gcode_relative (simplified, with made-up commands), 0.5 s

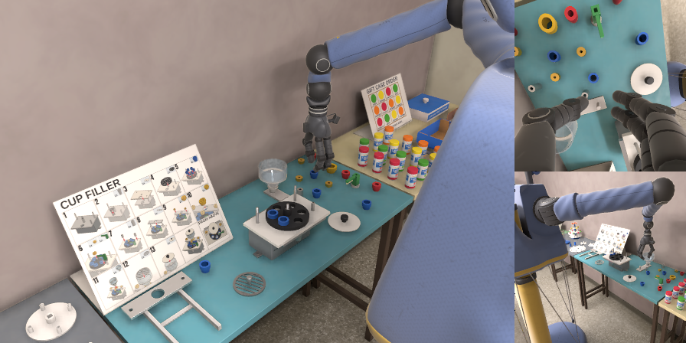R 736 -395 164, -2 0 -100, -94 34 2, 39, tips 0 -31 177, 15 30 178, -15 30 178. Base. Camera -128 696 961, 62 -59 -52, -69 -72 -1

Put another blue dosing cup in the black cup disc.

G91 G1 X10.5 Y-26.5 Z-82.9 A0.0 B-0.5 C-16.7 S39.1
